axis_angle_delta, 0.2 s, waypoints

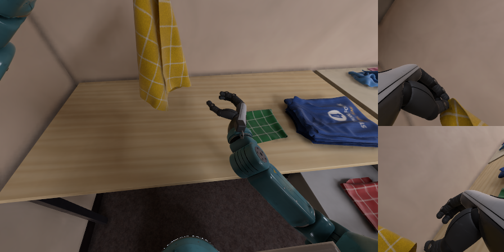R 527 -138 1030, 81 58 0, 58 -81 0, 47, tips 15 16 124, 21 78 125, 4 78 125. L 612 34 1381, 81 9 -58, -57 -6 -82, 0, tips 14 -44 122, 20 -56 125, 5 -52 124. Base. Head -6 49. Camera 158 -8 1330, 66 -7 -75, -10 -99 0

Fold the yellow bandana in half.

right position: 0.2 0.1 -0.6; rotation: 0.04 0.00 -1.00 7.5; gripper: 4.8; thumb: 0.0 0.0 0.0; index: 0.0 0.0 0.0; middle: 0.0 -0.1 0.0
left position: 0.2 -1.8 0.0; rotation: -0.02 -0.25 0.97 2.1; thumb: 0.4 -2.0 -0.9; index: -0.1 1.7 -0.7; middle: 0.0 0.5 -0.3
base: 0.0 0.0 0.0
